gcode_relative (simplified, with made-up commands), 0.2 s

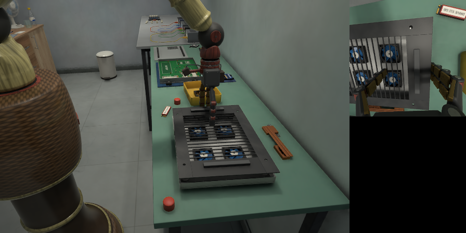R 618 -299 48, -6 -11 -99, 44 89 -12, 120. Camera 164 -875 493, 41 75 -52, 87 -49 -3

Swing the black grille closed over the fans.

G91 G1 X-0.6 Y-0.1 Z-3.5 A0.3 B-0.3 C0.4 S109.8
